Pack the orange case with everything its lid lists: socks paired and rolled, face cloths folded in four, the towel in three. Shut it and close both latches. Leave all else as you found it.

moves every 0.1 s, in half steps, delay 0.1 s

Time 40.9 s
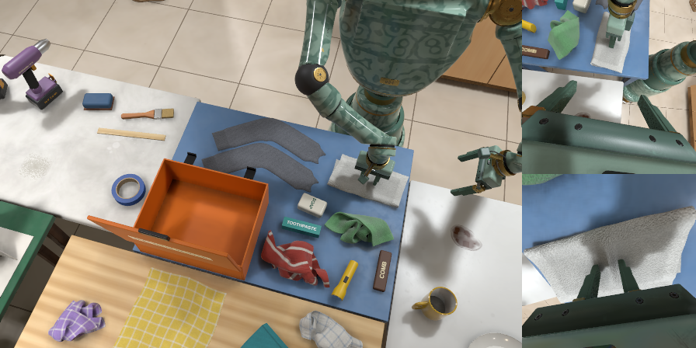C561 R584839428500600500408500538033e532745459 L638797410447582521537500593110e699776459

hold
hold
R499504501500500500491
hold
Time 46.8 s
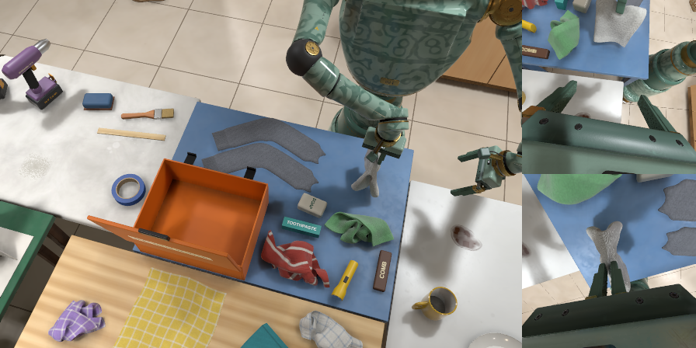C561 R584806428500600500408500538008e525721456 L638797410447582521537500593110e699776459

hold
hold
hold
hold
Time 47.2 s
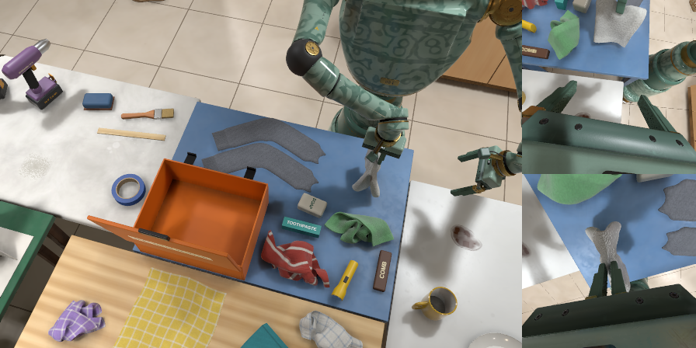C561 R584806428500600500408500538008e525721456 L638797410447582521537500593110e699776459

R499494501 L500498503499498499500
R491476503 L501498504499490493500
R483456505 L504496507498480489500
R480448505 L505494509496476487500e511502515
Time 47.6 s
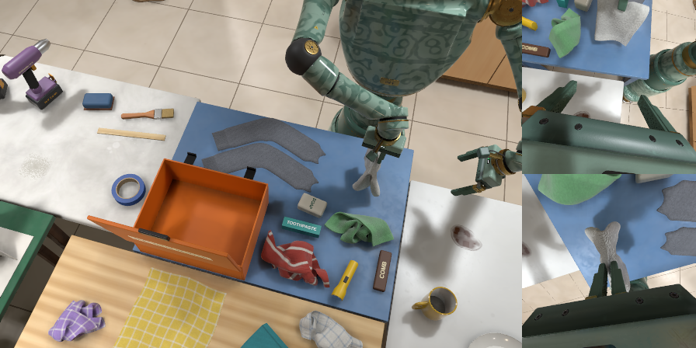C561 R583804428500600500408500538008e524719456 L638797410448583519533500594110e700776460

R479446503 L507492507496474484500e509502513
R479448503 L505494506496474484500e512498508
R477450505 L504494507498474486500e514494506
R466460504500498500500 L504494507500474489500
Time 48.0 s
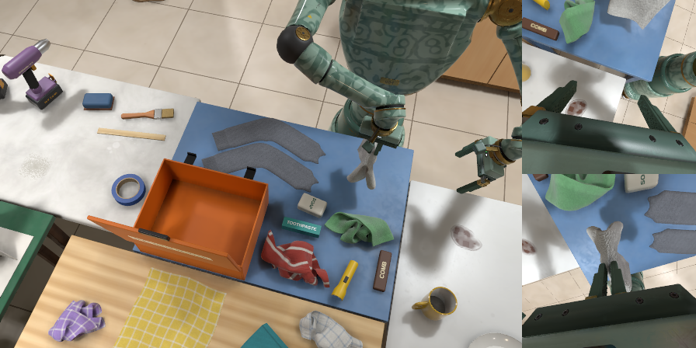C561 R579792429500600500408500538008e518711458 L639796412455589506514500599110e702776462

R456470503 L505496506500474492500
R450474502500498500500 L504496504500474492500
R449476504501496501500 L504496504502474490500
R450476502501496501500 L503496506503474492500
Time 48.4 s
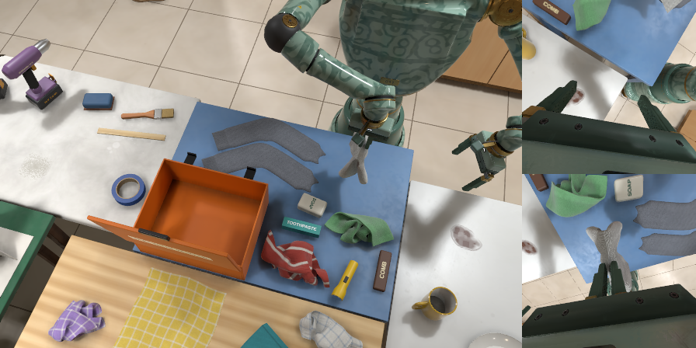C561 R570785430500600499407501537008e510706463 L640795413462592498494500600110e705774463

R450476502 L503494506502474493500
R449474504500498500500 L505494506500474492500e506492495
R449474504500496500500 L505496506502474490500e504492493
R450476502 L504496507503474492500
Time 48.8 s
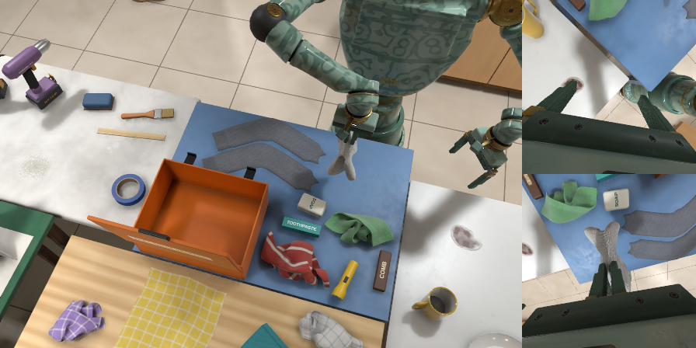C561 R558779430500600500406500535008e501703469 L641794414469595492473500596110e708771462

R448476499501498501500 L504496504503474492500
R435484498501496501500 L503496503502472493500
R420494493500496500500 L499494501502470496500
R414498493 L496494501503468497500
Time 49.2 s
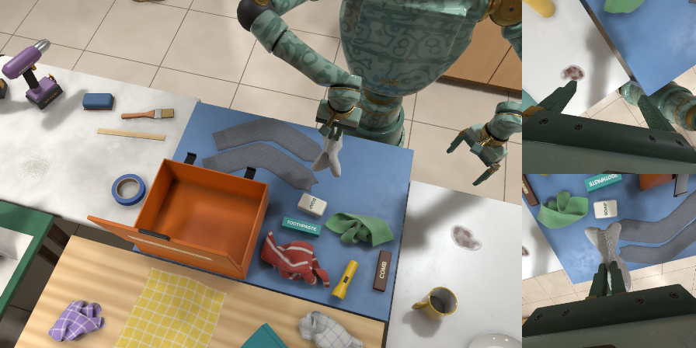C561 R546775430500600500405500532008e493702476 L642794415478597488453500589110e709768460

R414498493500498500500 L496494501503468497500e498492486
R415498491501496501500 L499496501503470497500
R415496491 L499496501504470499500
R414496490499498501500 L499494501506468497500
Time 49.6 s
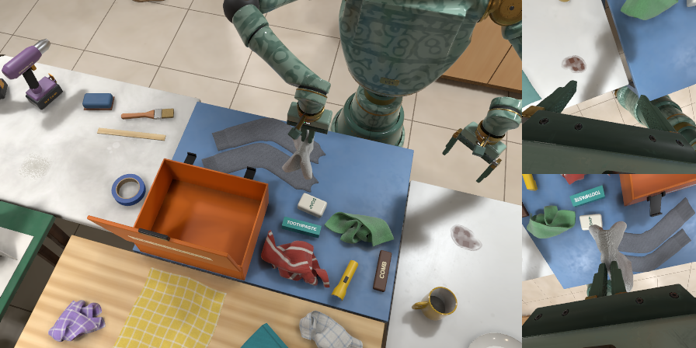C561 R527775428501600500405500530008e485705485 L641793415483597485433500575110e709766456

R414496490499496501500 L499494501504468496500
R415498491 L499494501503468497500e494490484
R422498493500498500500 L499496501503472497500
R452498495 L499498501501484499500
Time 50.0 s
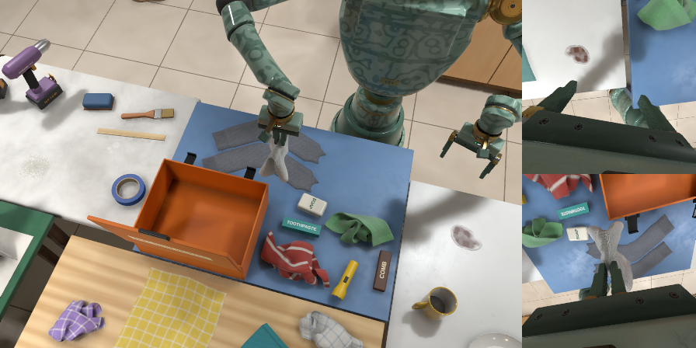C561 R507774426500600500404500528008e480708492 L641791415489598484417500556110e708763452

R483498499
L501498501
L501498501500500500500
hold
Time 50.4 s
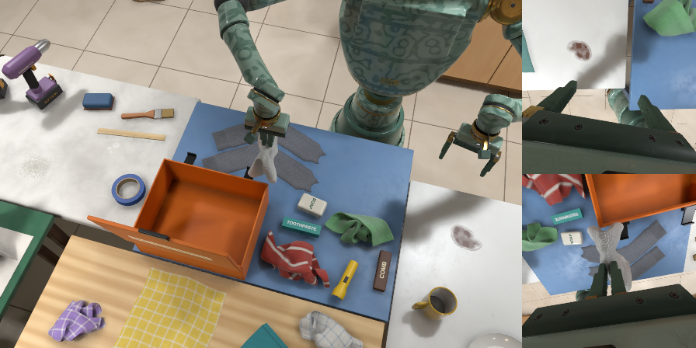C561 R501774425501600500404501528008e479708493 L641791415491598484413500550110e708762451

hold
hold
B500498500
B502489500
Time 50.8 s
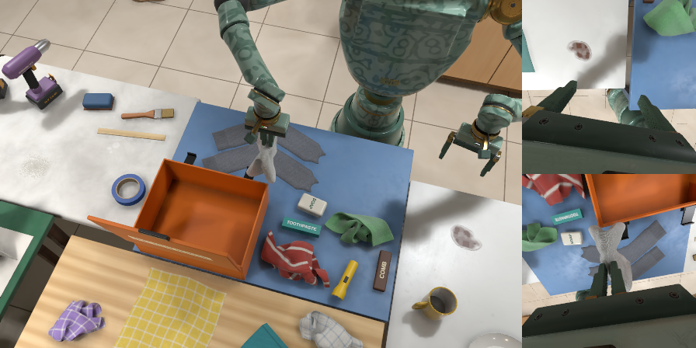C561 R501774425500600500404500528008e479708493 L641791415491598484413500550110e708762451

R499500501500498500500 B504477500
B506465500
B507456500
B508450500
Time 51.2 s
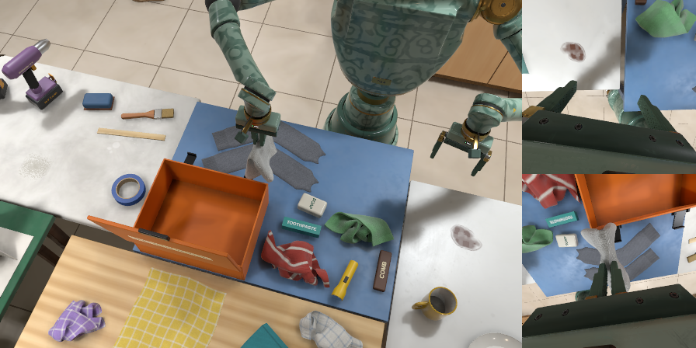C561 R492774426500600500404500527008e470708494 L632791416491598485413500550110e698762452

B508448500
B508448500
B508451501
B507457501
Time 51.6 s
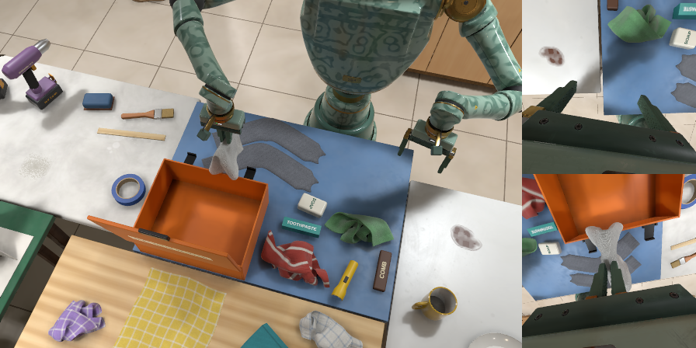C561 R469774428500600500404500527008e447708497 L608791418491598484413500550110e675762454

B505467500
B503479499
B502491500
B503497500
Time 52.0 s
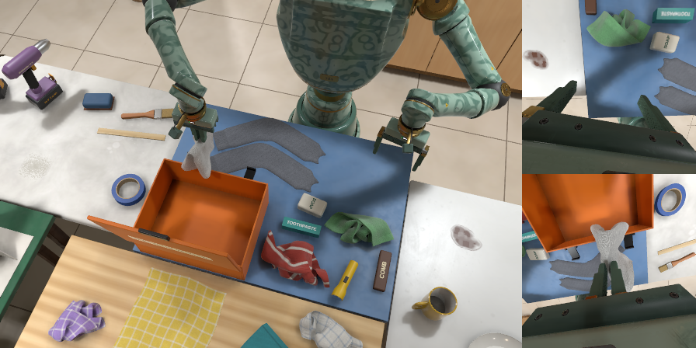C561 R453774430501600500404501527008e431708498 L592791420492598484413501550110e660762456

B507497500
B513494500
B518492500
B521490500
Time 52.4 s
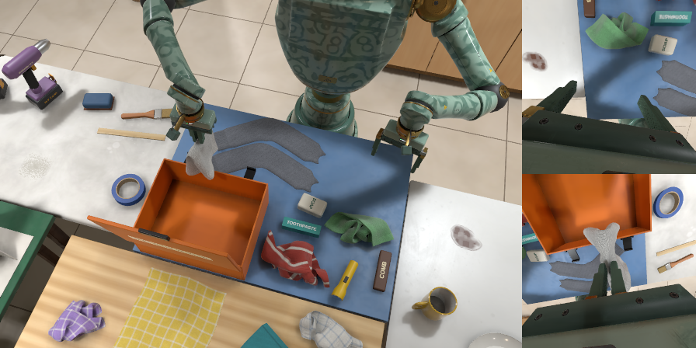C561 R451773428500600500404500527008e429708495 L591791418491598484413500550110e658762454

B523489500
B523489500
B522489500
B520490500
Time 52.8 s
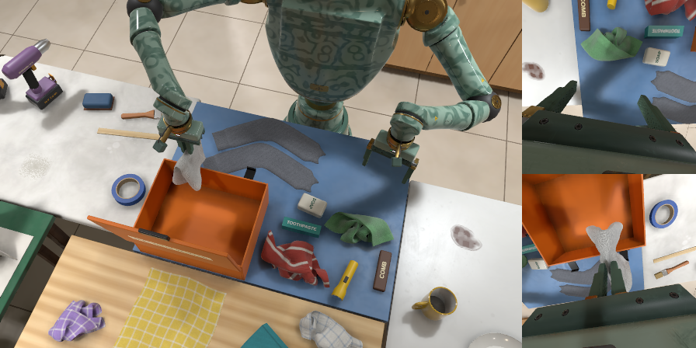C561 R444774419500600500404500527008e422708487 L583791409491598484413500550110e650762445

B516492500
B512495500
B506497500
hold
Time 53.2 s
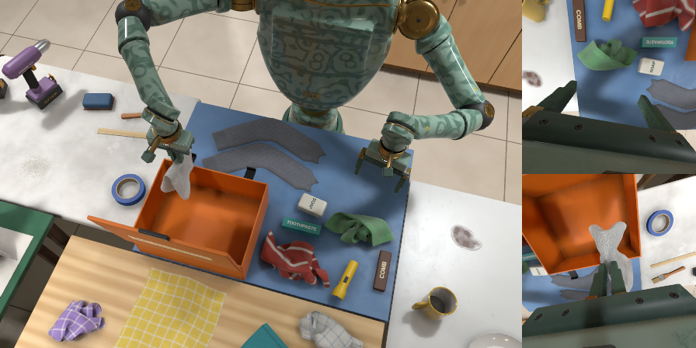C561 R438774412501600500404500527008e416708481 L578791403492598485413500550110e645762439

hold
hold
hold
hold
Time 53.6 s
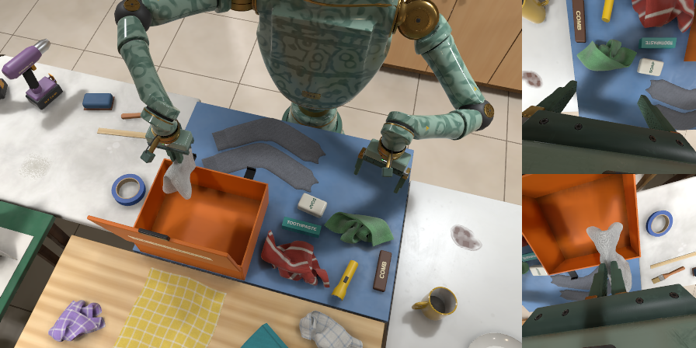C561 R438774413500600500404500527008e416708481 L578791403491598484413500550110e645762439

hold
hold
hold
hold
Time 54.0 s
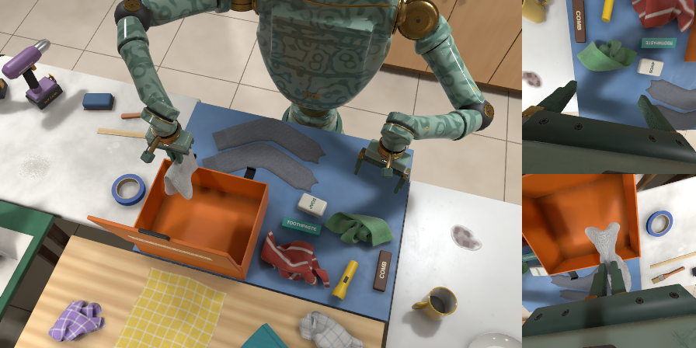C561 R438774412500600500404500527008e416708481 L578791403491598484413500550110e645762439

hold
hold
hold
hold
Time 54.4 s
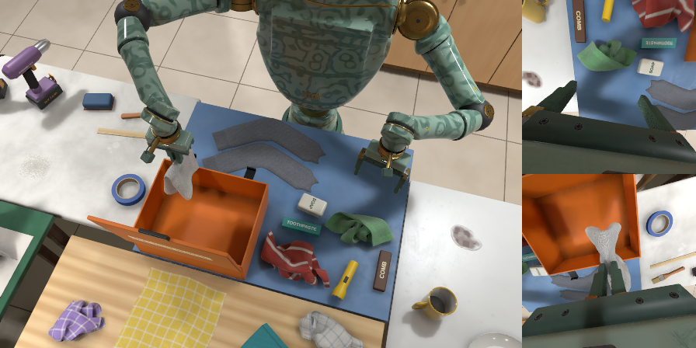C561 R438774412500600500404500527008e416708481 L578791403491598484413500550110e645762439

hold
hold
hold
hold
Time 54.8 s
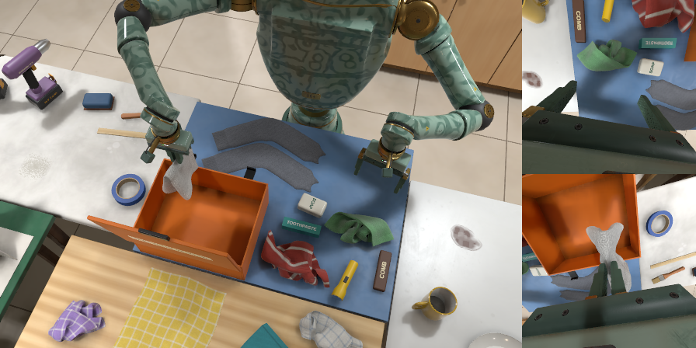C561 R438774412500600500404500527008e416708481 L578791403491598484413500550110e645762439

hold
hold
hold
hold
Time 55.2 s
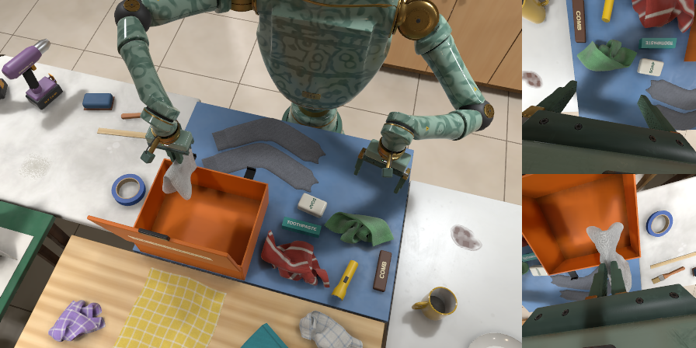C561 R438774412500600500404500527008e416708481 L578791403491598484413500550110e645762439

hold
hold
hold
hold
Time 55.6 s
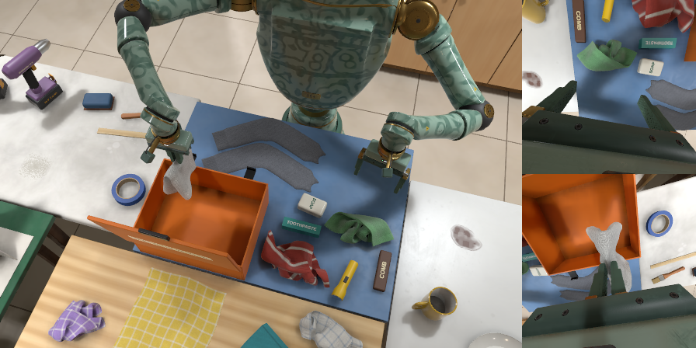C561 R438774412500600500404500527008e416708481 L578791403491598484413500550110e645762439

hold
hold
hold
hold
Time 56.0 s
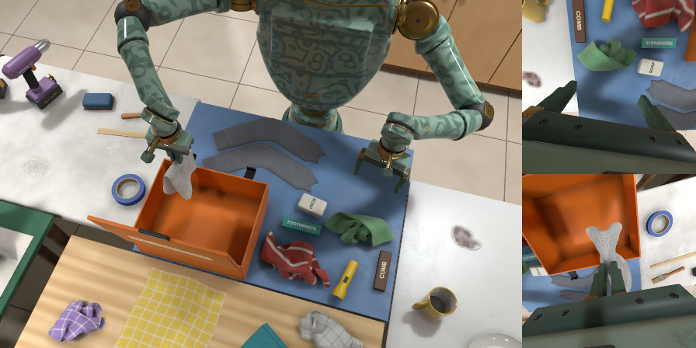C561 R438774412500600500404500527008e416708481 L578791403491598484413500550110e645762439

hold
hold
hold
R478516482496500501500
R457532463491500503500
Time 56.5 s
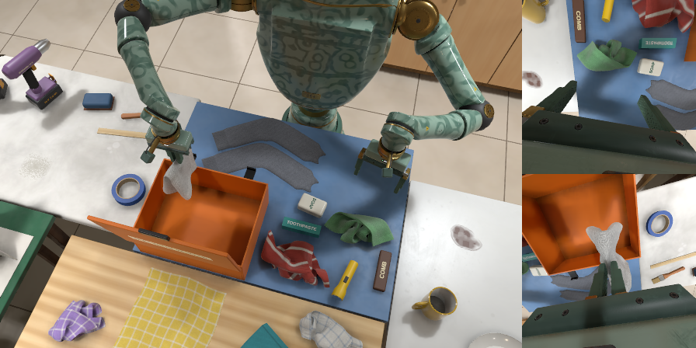C561 R438774412500600500404500527008e416708481 L578791403491598484413500550110e645762439

R451538459490500504500
R449538457488500505500
R449536457487500504500
R453536461490500504500
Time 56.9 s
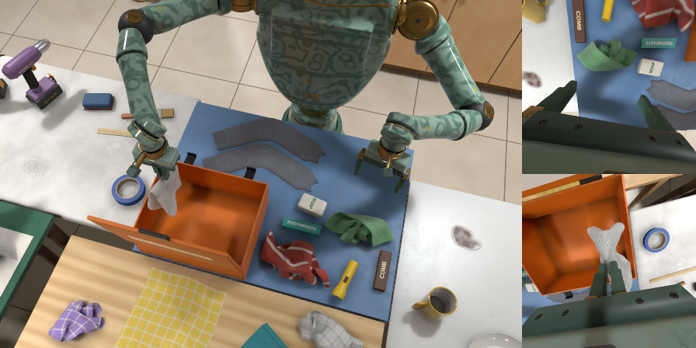C561 R426783402498600492404500528008e417714478 L578791403491598484413500550110e645762439

R468544478494500505500
R483550494498498507500
R490550501500498508500
R490550504500500508500
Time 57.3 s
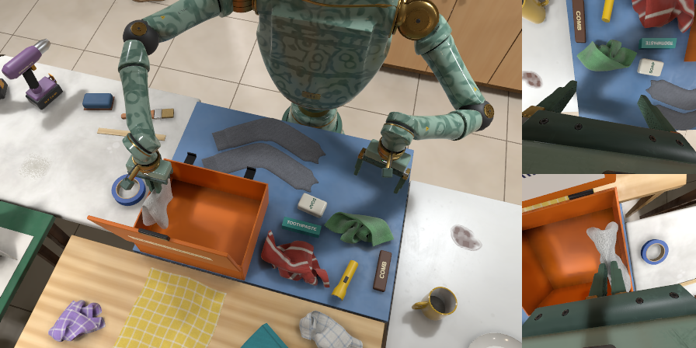C561 R420793398494599490404497527008e419720474 L578791403491598484413500550110e645762439

R490552504501500507500
R491550503501500507500
R496540501503500509500
R500530503503500509500
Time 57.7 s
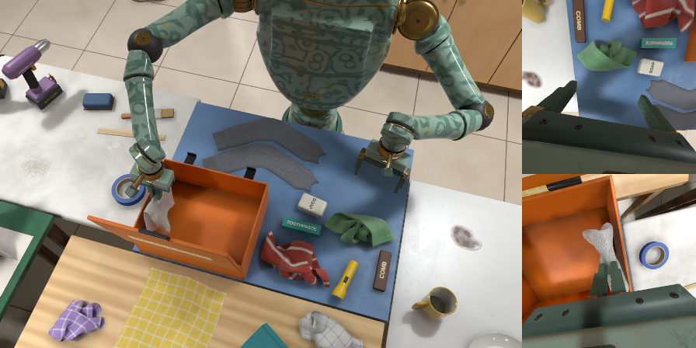C561 R418804399489599491404492528008e421726472 L578791403491598484413500550110e645762439

R500526503501500507500
R501524501501500507500e509504489
R507520499501500510500
R514514495501498510500
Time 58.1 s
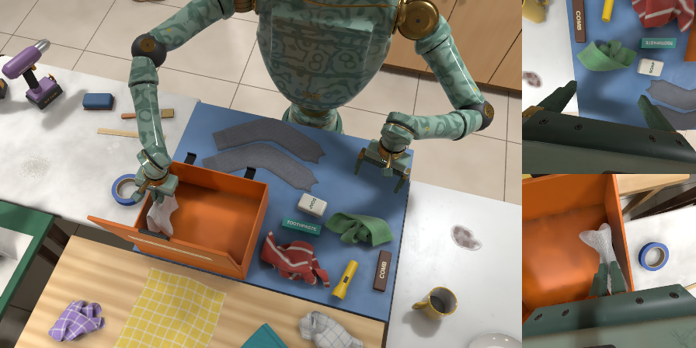C561 R419810399483598493405486528008e423728470 L578791403491598484413500550110e645762439

R520514495504498510500
R519514496502500511500
R519514496502500511500
R519514496502500511500
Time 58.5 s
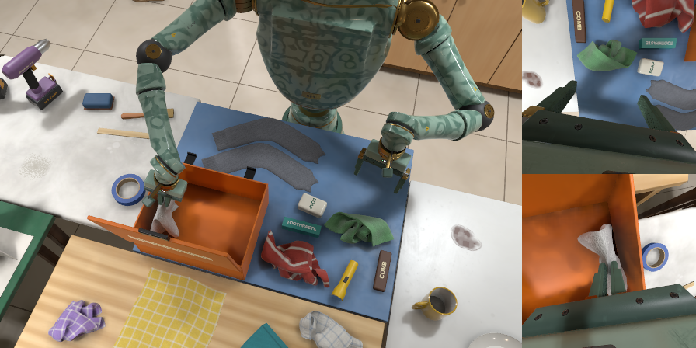C561 R423814398475597494406478527008e426729466 L578791403491598484413500550110e645762439

R520516495504500513500
R523518495504500513500
R523520495504500513500
R523520495504500513500
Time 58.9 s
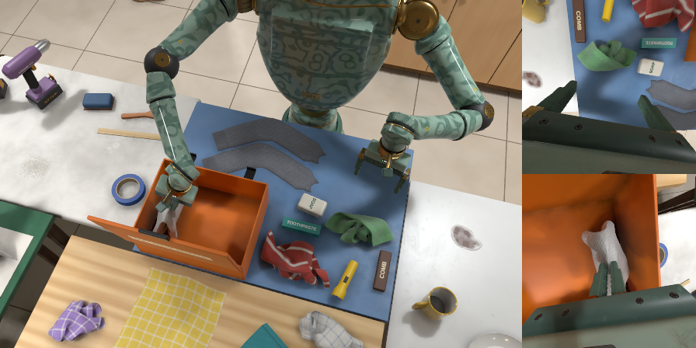C561 R427818396467594497409469526008e431731461 L578791403491598484413500550110e645762439

R524520494504500513500
R524518494504500513500
R523520495505500514500
R521520497504500513500
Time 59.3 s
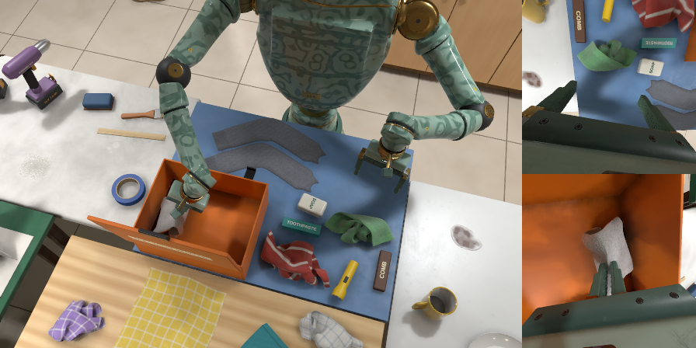C561 R433822395458591500412459525008e439735456 L578791403491598484413500550110e645762439

R523520495504500513500
R523520495502500514500
R521520494502500514500
R521520497504500513500
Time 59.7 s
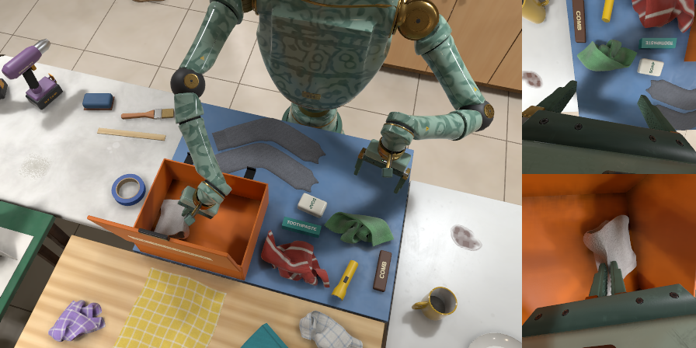C561 R438827394449586502417450524008e448740452 L578791403491598484413500550110e645762439

R520520495504500513500
R520522495504500513500
R519522496502500511500
R517520495501498510500
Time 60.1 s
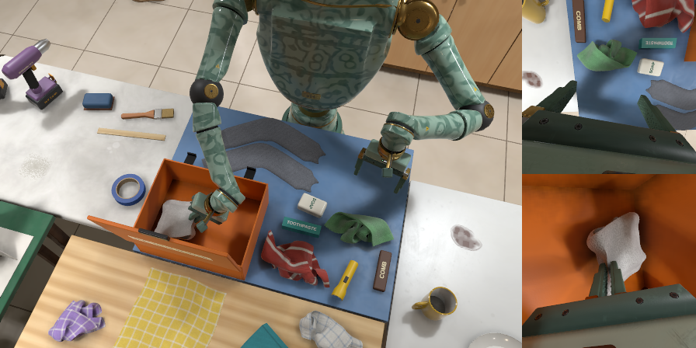C561 R442832393441581505422442523008e460747449 L578791403491598484413500550110e645762439

R511510498501498507500
hold
hold
hold
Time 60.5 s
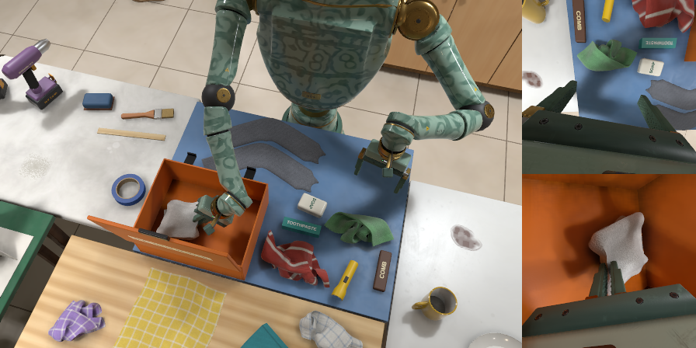C561 R444834392438578505424438522008e467751449 L578791403491598484413500550110e645762439

hold
R510498499497500497500
R520498498496498493500
R524496497495496491500
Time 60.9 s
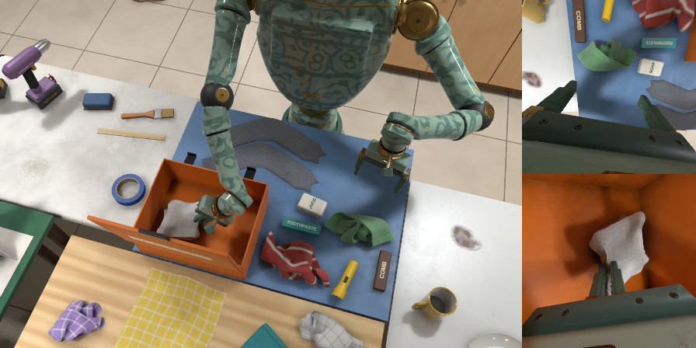C561 R446834392439579504423440522008e467751449 L578791403491598485413500550110e645762439

R526494495493498493500
R523496495496500493500
R520496495497500494500e504490496
R520496495497500494500
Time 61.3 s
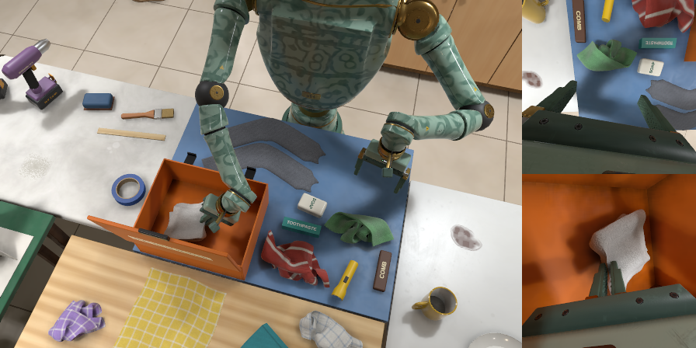C561 R451833391444583500420445524008e464748448 L578791403491598484413500550110e645762439

R520498495499500493500
R521498497499500493500
R519498496499500496500
R511498498
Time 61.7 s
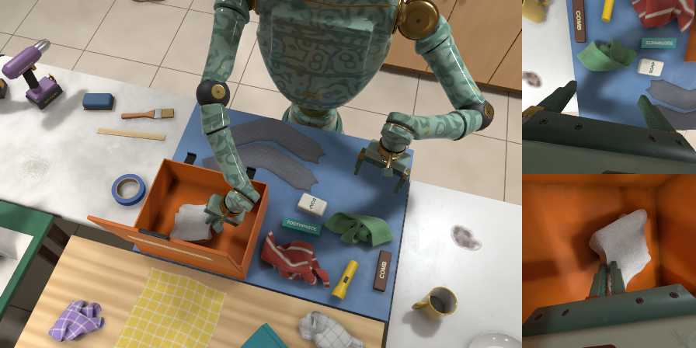C561 R455833390447585499417449524008e464747448 L578791403491598485413500550110e645762439

hold
hold
hold
R499500501499500499500
hold
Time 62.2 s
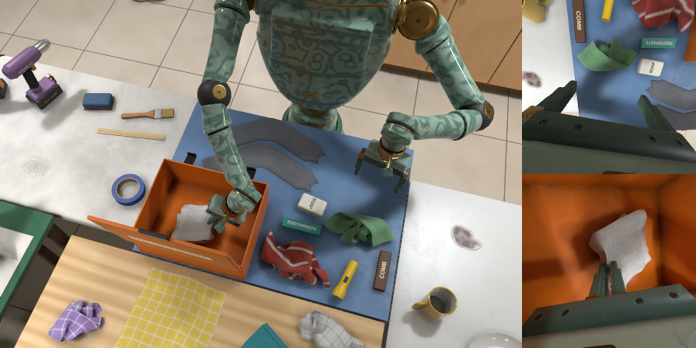C561 R456833389448585499417449524008e465747447 L578791403491598484413500550110e645762439

hold
R499496501501500499500
R488486505500500492500
R477474508499502487500
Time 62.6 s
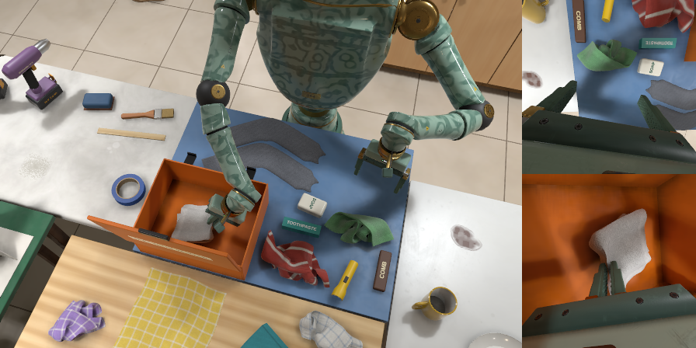C561 R456833390448586499417450524008e464746448 L578791403491598484413500550110e645762439

R473468509499502484500
R474468510501502483500
R474468510501502483500
R476468509499502484500
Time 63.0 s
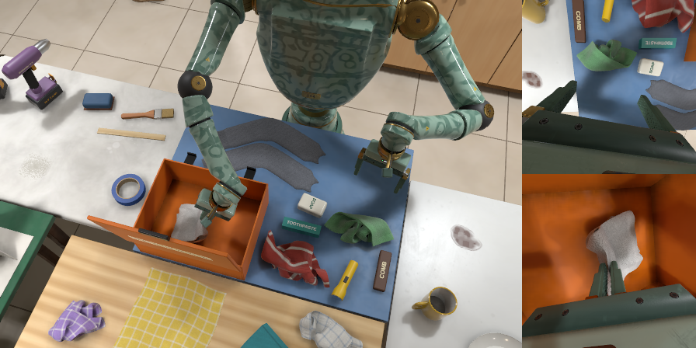C561 R450827391458591499412460525008e452739450 L578791403491598485413500550110e645762439

R473468509499502484500
R470468509501502486500
R470466509501502486500
R470464509501502486500
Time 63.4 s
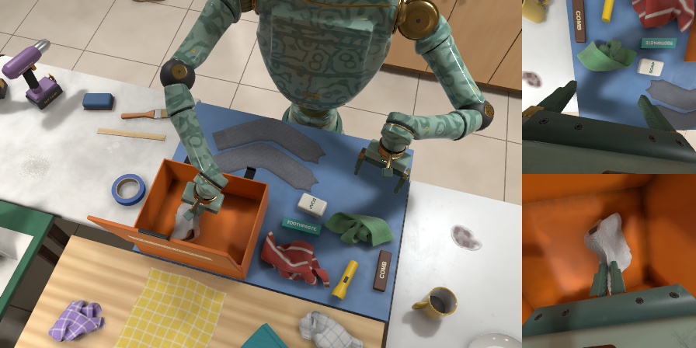C561 R444820393469595499408470526008e441734455 L578791403491598485413500550110e645762439

R470466509501500486500e468476519
R470466509501500486500
R473466509501502486500
R470466509501502486500
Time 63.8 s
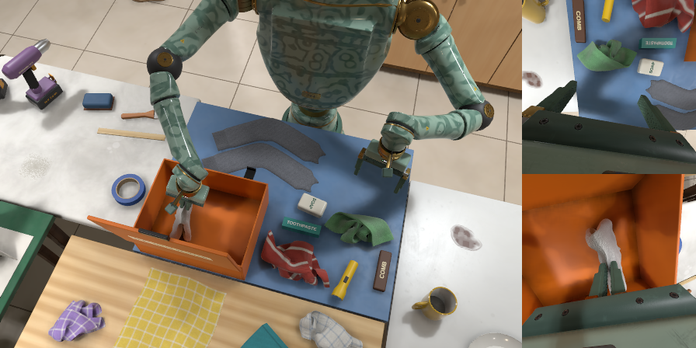C561 R438812395479598500406480527007e433729460 L578791403491598484413500550110e645762439

R467470509501502486500
R468476510501500486500
R468478510499500487500
R470476509499500487500
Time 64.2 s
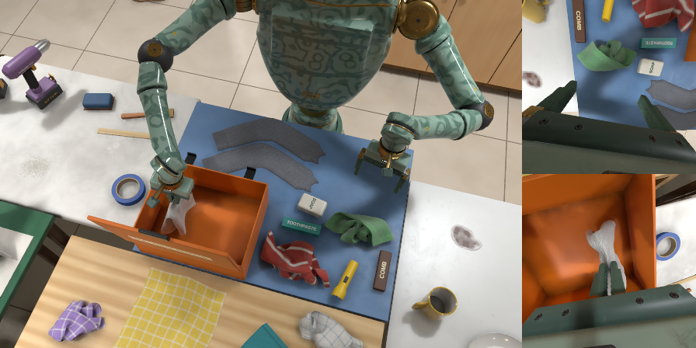C561 R431806397490599500404490527007e427727465 L578791403491598485413500550110e645762439

R467476509500500489500
R466480510500500489500
R461496511
R459512511500502497500
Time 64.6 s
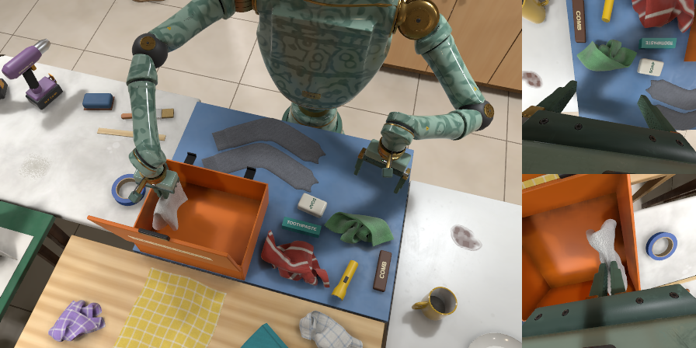C561 R423801399499600500404499527007e424726469 L578791403491598484413500550110e645762439

R474512508
R493504504500500500500
hold
hold
